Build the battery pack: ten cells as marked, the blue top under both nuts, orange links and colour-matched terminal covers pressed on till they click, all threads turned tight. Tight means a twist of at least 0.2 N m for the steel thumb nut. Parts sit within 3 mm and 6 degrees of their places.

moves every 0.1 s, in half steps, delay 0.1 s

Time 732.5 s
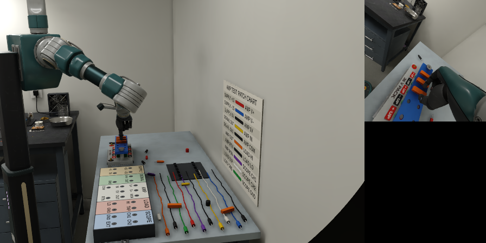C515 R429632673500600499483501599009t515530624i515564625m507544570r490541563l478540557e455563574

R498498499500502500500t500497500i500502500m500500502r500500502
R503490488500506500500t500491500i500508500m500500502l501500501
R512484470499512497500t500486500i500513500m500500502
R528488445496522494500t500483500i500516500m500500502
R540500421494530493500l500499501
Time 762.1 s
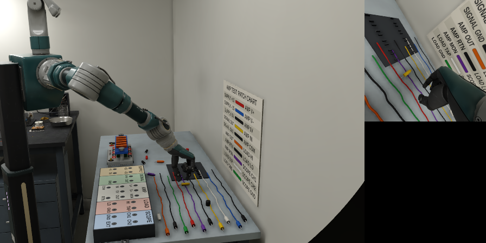C515 R506643572503597478590507543009t515530624i515564625m506544574r490540566l479539560e430543531

R568512426491532490500
R565514427493532491500
R558514435493528491500
R549514446495524491500
R531514465496516494500
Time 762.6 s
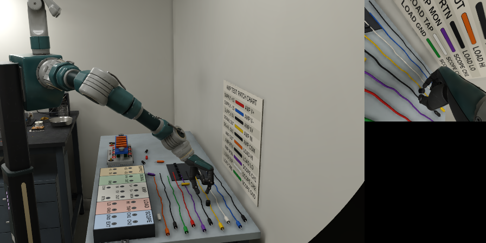C515 R523647552503596471599502517009t515530624i515564625m506544574r490540566l479539560e436548536

R516516482497510497500
R505510493
hold
hold
hold
hold
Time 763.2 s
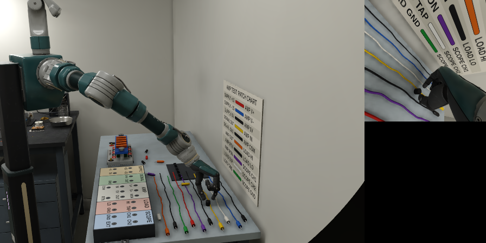C515 R527650548503595469599500510009t515530624i515564625m506544574r490540566l479539560e440551538

Rt500497500i500503500
hold
R495504502
R495510502
R495514502501500498500
R497516503
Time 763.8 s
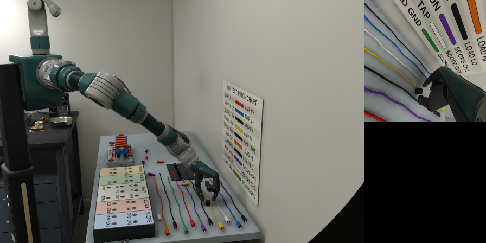C515 R527651549503595469599500510013t515527624i516566625m506544574r490540566l479539560e440551539

R497514501
R496510500
hold
R496500500
hold
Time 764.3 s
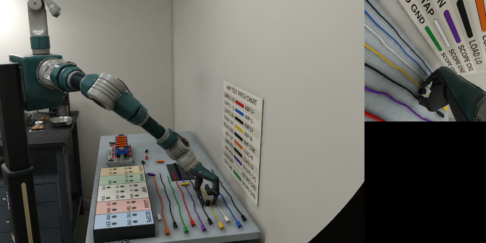C515 R526654549504595469599500510013t515527624i516566625m506544574r490540566l479539560e441552540

hold
Rt500505500i500495500
hold
Ri500495500
Rt500503500i500495500
Rt500503500i500495500
Rt500500499i500498499
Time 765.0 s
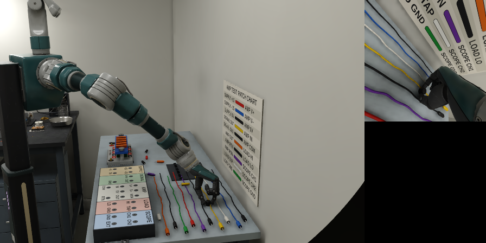C515 R526654549504595469599500510006t515531624i516561626m506544574r490540566l479539560e441552540

Rt500505499i501495498m500500499r500500499l500500499
Rt501509497i502491496m500500497r500500497l500500497
Rt501512497i502490497l501500497
Rm500500497r500500497
R497496501m500500497r500500497l501501497
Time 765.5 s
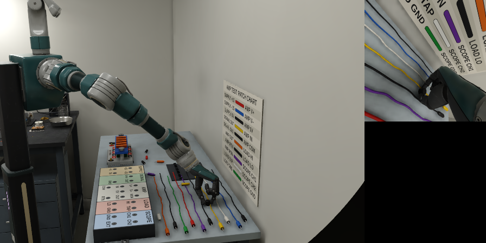C515 R526654549504595469599500510004t515532624i516558625m506544572r490540564l479539557e441552540

R497492501m500500497
R497488501m500500497r500500497l500500498
R496482500t502510497m500500497r500500497l500500498
R496484500
Rm500500497r500501497l500501498
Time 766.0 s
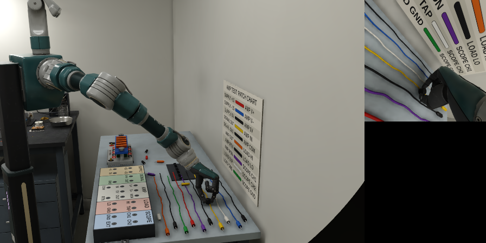C515 R527652549504595469599500510004t515533624i516559625m506544568r490540560l479539554e441552539

hold
Rm500500497l500501499
R496498500
R496494500m500501498r500501499l500501499
R496482500e503486503
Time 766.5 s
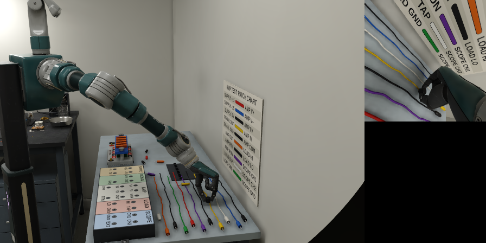C515 R526651549504595469599500510004t515533624i516559625m506544563r490541557l478541552e440551539

R497466501e505470504
R497450501r499502499e501458503
R496442500e499456497
R496448499e500458500
R498456499e503460503
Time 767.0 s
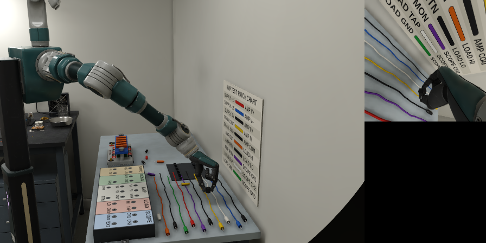C515 R526640549504595469599500510004t515533624i516559625m506545563r490543556l478542551e440543538

R497458501e505462504
R497458501e503460503
R496460500e505462504
R496472500e508468507
R496486500
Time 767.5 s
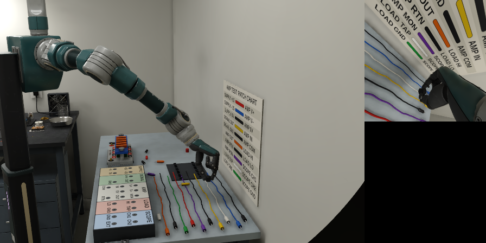C515 R527630549504595469599500510004t515533624i516559625m506545563r490543556l478542551e440531538

hold
hold
hold
hold
R487496510500494500500
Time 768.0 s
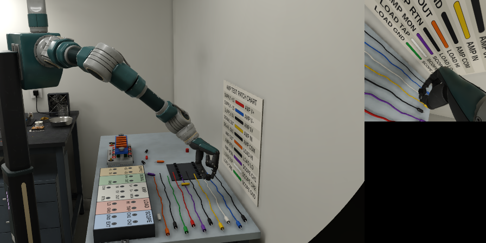C515 R527629549504595469599500510004t515533624i516559625m506545563r490543556l478542551e440529539

R476496518500488500500
R464498527500480500500t503510497
R454498534500474500500
R444498543500470500500
R438498549500466500500
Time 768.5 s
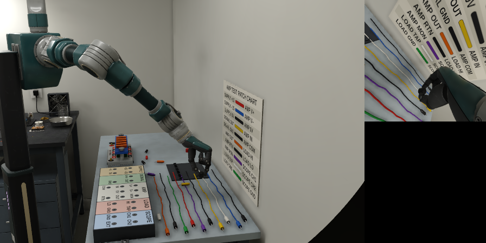C515 R519629555508595470596500526004t517533624i516559625m506545563r490543556l478542551e437527536

R434498553500462500500
R432498553500460500500
R433498551502462501500
R434498552502462501500e477498482
R436496552502462501500e475502482
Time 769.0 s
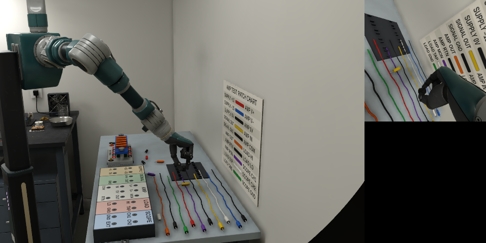C515 R503629569518595474582500557004t517533624i516559625m506545563r490543556l478542551e432522532

R436496554500462500500e483500489
R435498550500462500500
R434500552500462500500
R434498552500462500500
R433498555502462501500
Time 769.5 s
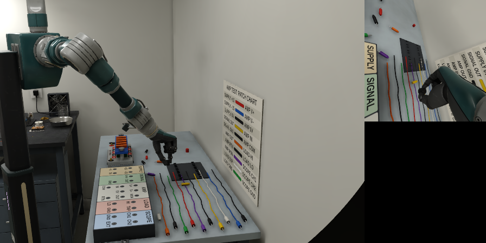C515 R488629583526595482558500582004t517533624i516559625m506545563r490543556l478542551e427521529

R427498559502462501500t500510497
R422498566500462500500
R416496570500466500500
R416496572500470500500
R416496572500474500500
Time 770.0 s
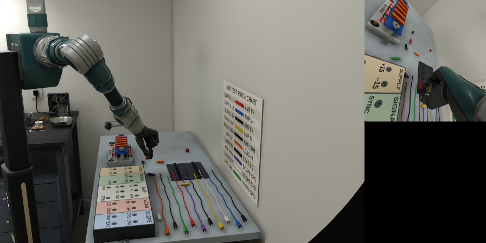C515 R468628601531595491528500596004t516533624i516559625m506545563r490543556l478542551e427521529

R416498572499478502500
R416498572499480502500
R416498572500482500500
R416498572502482501500
R414498571502482501500
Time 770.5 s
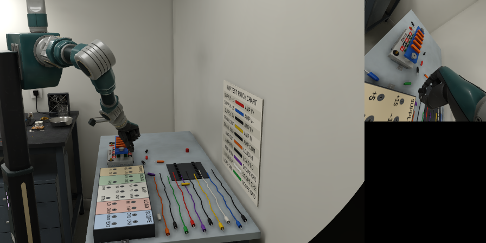C515 R447628620532595497509500600004t516533624i516559625m506545563r490543556l478542551e435527535

R414500571500482500500
R416504572500482500500e555556569
R418516571500480500500
R425528565500480500500
R441546546498482499500
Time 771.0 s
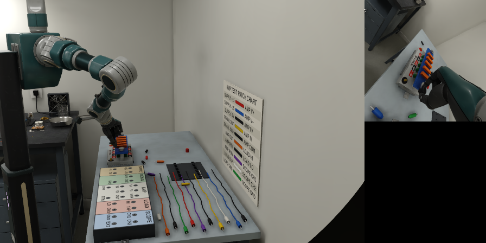C515 R426630639532595503492500600004t516533624i516559625m506545563r490543556l478542551e450541551

R464558527500486500500
R483552510500492500500
R493538502500494500500
R498520499
hold
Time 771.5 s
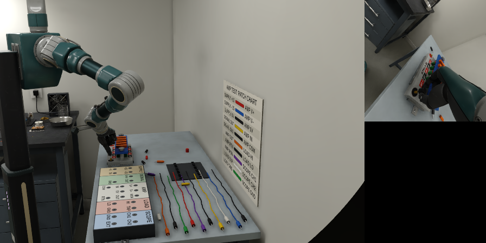C515 R420642645532595505482501598004t516533624i516559625m506545563r490543556l478542551e454553563

hold
hold
R498504499504502501500
R500510500506502502500e500496494
R501512498
R497512501
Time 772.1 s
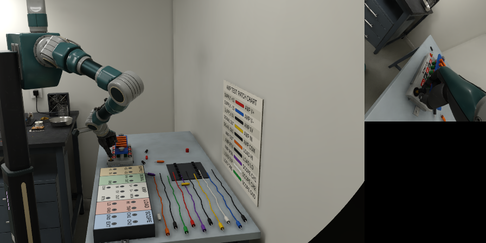C515 R420644644531595507483498599004t516533624i516559625m506545563r490543556l478542551e453554563

R497514501
R497512501
R496510499
R496508499
hold
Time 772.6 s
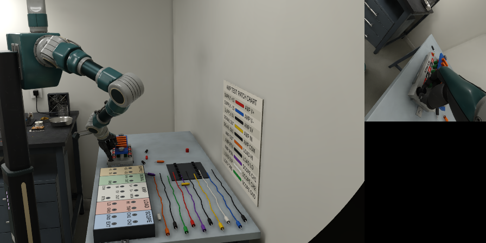C515 R420647645531595507483498599004t515533624i516559625m506545563r490543556l478542551e453555564

Rt503509497
R497500501
hold
Rt502507498i501492497
Rt500502499i500497499
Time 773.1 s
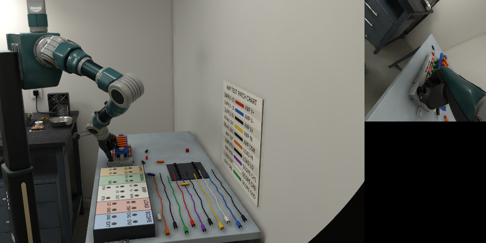C515 R420648645531595507483498599004t516533624i516559625m506545563r490543556l478542551e453556564

Rt499500500i500501500
Rt500499500i500501500
Rt500498500i500502500
Rt500498500i500502500
Rt500496500i500504500
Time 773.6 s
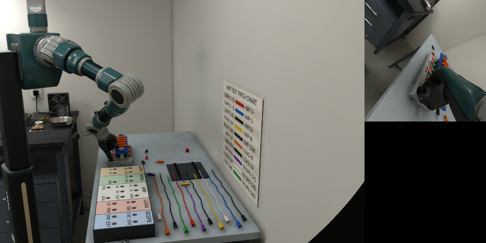C515 R420648645531595507483498599008t516531624i516562625m506545563r490543556l478542551e453556564

Rt500497500i500505500m500499503r500498502l500499502
Ri499504500m500499504r500499504l500499503
Ri499502500m500500506r501497504l501497504
R497498501t500499501m500500506r500499505l501499505
R497488501m500501504r500500504
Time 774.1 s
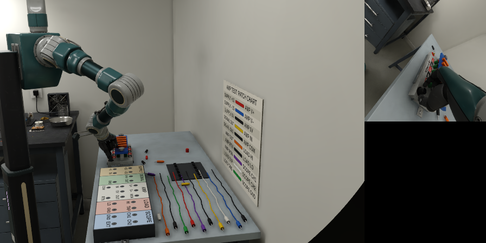C515 R420648645531595507483498599013t515528624i515567625m506544568r490541560l478539554e453556564

R498476499500502500500m500500502r500500504l500500503
R498462499499504502500m500500502r500499503
R497448501500506500500r500500502l500500502
R506436507500508500500m500500502r500500502
R520432514500512500500m500500502r500500501l501500501
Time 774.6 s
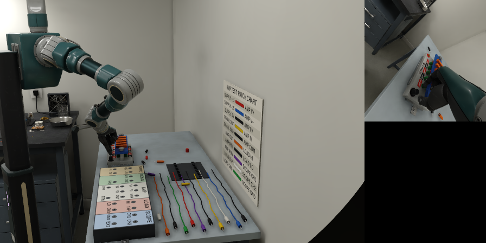C515 R420638645531595506486498599014t515527625i515567625m506544572r490540565l478539559e453552561

R547442529500520500500e512464503
R571460543498526499500e518474520
R586486553498528499500m500499501e519488527
R590508555498528499500e518500535
R589518552500528500500e518504542
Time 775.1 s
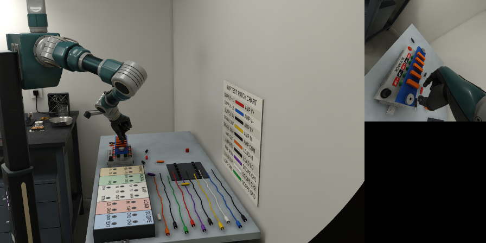C515 R437628654531595499506498600014t515527625i515567625m507544574r490540566l479539560e457546564

R589522552500526500500
R589524552500526500500
R589524552499526497500
R589522552499526497500e514510553
R589522552501526498500e513508559
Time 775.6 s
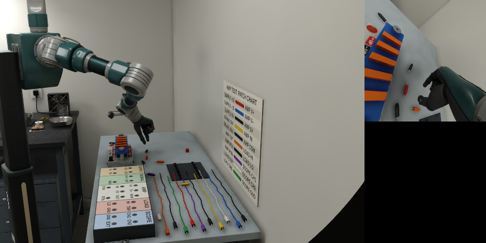C515 R462634667530595491530499595013t515527625i515567625m507543574r490540566l479539560e461548576

R589524552500526500500
R589524552498526499500
R589522552498526499500
R589522552501526498500e500518571
R589524552501526498500e497516574
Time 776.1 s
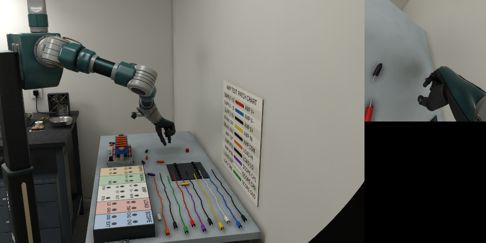C515 R487641680526595484552500585013t515527625i515567625m507543574r490540566l479539560e464552593

R587524552501524498500e493518579
R577524545501522498500e488520575
R561522535499518497500
R538522524498512499500
R521520513500506500500
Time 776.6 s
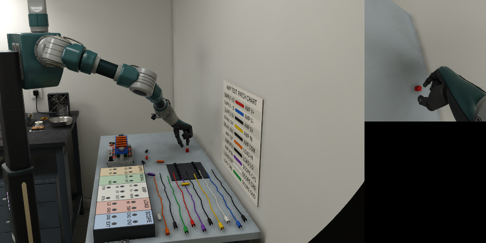C515 R507647691523595479568500573013t515527625i515567625m507543574r490540566l479539560e462556612

R507512505501502498500
hold
hold
R498498499
R498500499
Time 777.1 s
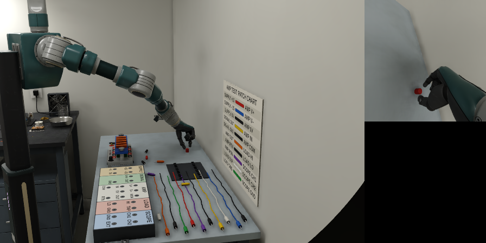C515 R509649692522595479569500572013t515527625i515567625m507543574r490540566l479539560e461559617

R497508501
R496516500500502500500
R496518500
R497514501
hold
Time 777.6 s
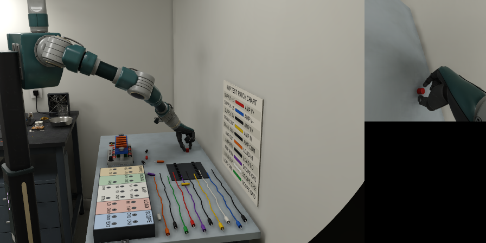C515 R509653692522595478570500572013t515527625i515567625m507543574r490540566l479539560e459561618

hold
R496498499
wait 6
Rt500506500i500495500
hold
Rt500506500i500495500
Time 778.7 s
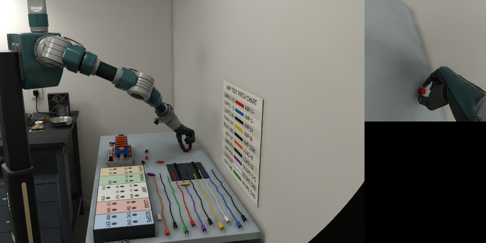C515 R509653692522595478570500572009t515530625i515565626m507543574r490540566l479539560e459561618

Rt500505500i501494500
Ri500496500
Rt500504498i500495498
Rt501509497i501492497m500500497r500500497l500500498
Rt501512496i502489496
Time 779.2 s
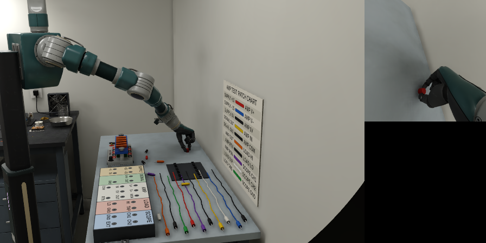C515 R509653692522595478570500572004t515533625i515561626m507543574r490540566l479539559e459561618

R494492500m500500497r500500497l501500497
R487478499501498498500t501512496m500500497r500500497
R472466500501494498500m500500497r500500497l501501497
R448464501500490500500m500500497r500500497
R423464504498486499500e513478477
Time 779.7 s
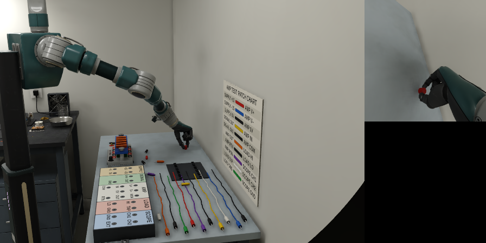C515 R505649692523595479568499574003t515534624i516561625m507543569r490540561l479540555e461559615

R403466505498482499500i502489497m500500497r500501497l500500498e511480477
R395466506500482500500e509484478
R391468504499482502500t501511497m500500497l500500498
R390468506499480502500i501488496m500500497r500501498l500501498
R390470506500480500500
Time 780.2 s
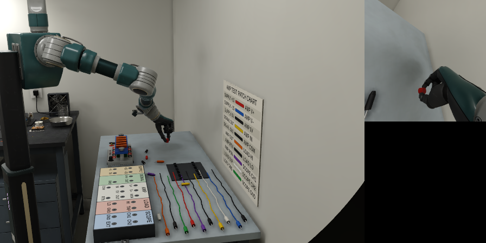C515 R480640694526595483555500583003t515534624i516561626m507544565r490541558l479540552e463555609

R390470506500480500500e501496503
R390470506500480500500i502489496m500501499r499501499l500501499e500496511
R390468506500480500500e500496517
R391470504497480501500
R393470505497480501500
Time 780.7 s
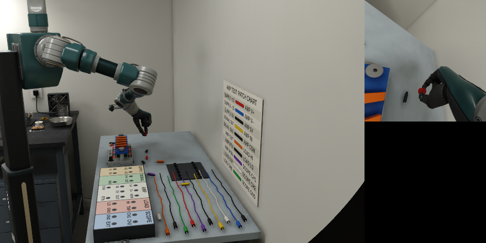C515 R452632696530595488539499592004t515533624i516560625m507545563r490542556l478542551e463554610

R392470507500480500500
R390472506500480500500
R388476505500480500500e486512546
R393496505500480500500e480518550
R399526505500478500500e473532545
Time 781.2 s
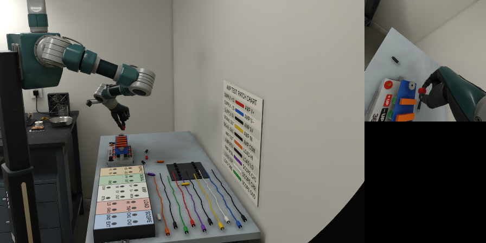C515 R424626698531595494522499598004t515534624i516560625m507545563r490542556l478542550e461557619

R422552501499482502500e470540531
R457566500500488500500
R485564500500492500500
R494550498
R498530499500498500500t502512496i501490497r500501500
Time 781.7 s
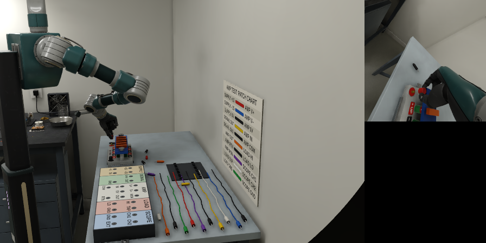C515 R411640699532595497509500600004t515534624i516560625m507545563r490542556l478542550e454566626

hold
R497502501
hold
hold
R496504499496500499500
R496510499494500500500
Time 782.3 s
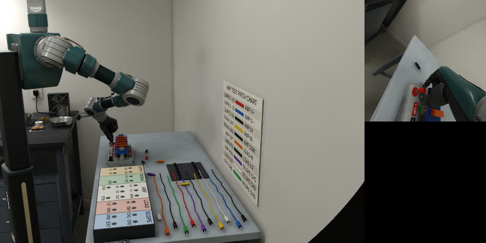C515 R411642699532595497509500600004t516534624i515561625m507545563r490543556l478542550e453568626

R496514500
R496514500
R496512499e499500504
R498512499
R497510501
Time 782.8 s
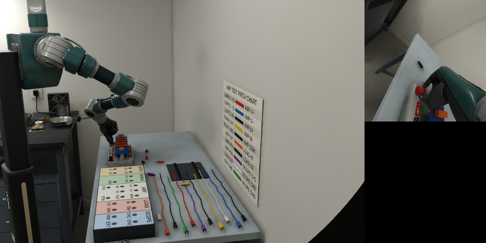C515 R411646699532595494509503600004t516534624i515561625m507545563r490543556l478542550e452569627

R496506500
R497502501
hold
hold
hold
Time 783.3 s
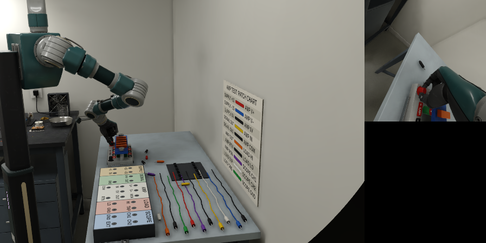C515 R411647699532595495509503600004t516534624i515561625m507545563r490543556l478542550e452570627

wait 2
R497502501
hold
Rt501509498i502490497
Rt501510497
Rt501511497i502489496
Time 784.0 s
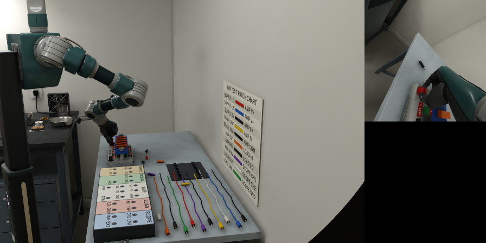C515 R411647699532595495509503600004t516534624i516560625m507545563r490543556l478542550e452570627

Rt501506498i501494498
Rt500501500i499500500
Rt500499500i499501500
Rt500499500i499502500
Rt500498500i500502500
